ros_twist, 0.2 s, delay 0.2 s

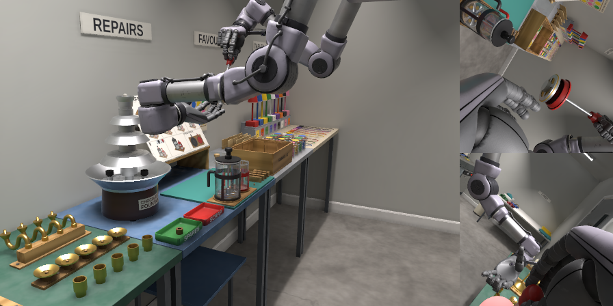R 438 -145 538, 2 42 -91, -9 90 42, 15, tips 16 31 124, 22 61 126, 5 61 125, -12 43 56, -28 40 51. L 416 48 441, -31 -69 65, -14 71 69, 87, tips 15 3 125, 25 -99 126, 5 -99 125, -15 -98 121, -38 -96 106. Base. Camera -123 1003 513, 43 -88 -23, -90 -44 1

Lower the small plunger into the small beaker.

right_twist: {linear: {x: 0.044, y: 0.127, z: 0.154}, angular: {x: 0.37, y: 0.06, z: -0.11}}
right_gripper: {position: 0.000}
right_thumb: {thumb_x: 0.000, thumb_y: 0.000, thumb_z: 0.000}
right_index: {index_x: 0.000, index_y: 0.000, index_z: 0.000}
right_middle: {middle_x: 0.000, middle_y: 0.000, middle_z: 0.000}
right_ring: {ring_x: 0.000, ring_y: 0.000, ring_z: 0.000}
right_little: {little_x: 0.000, little_y: 0.000, little_z: 0.000}
left_twist: {linear: {x: 0.112, y: -0.007, z: 0.066}, angular: {x: -0.32, y: 0.99, z: -0.37}}
left_gripper: {position: 0.076}
left_thumb: {thumb_x: 0.000, thumb_y: -0.046, thumb_z: 0.007}
left_index: {index_x: -0.001, index_y: 0.026, index_z: 0.006}
left_middle: {middle_x: 0.000, middle_y: 0.012, middle_z: 0.000}
left_ring: {ring_x: 0.000, ring_y: 0.000, ring_z: 0.000}
left_little: {little_x: 0.000, little_y: 0.000, little_z: 0.000}
cmd_vel: {linear: {x: 0.000, y: 0.000}, angular: {z: 0.00}}
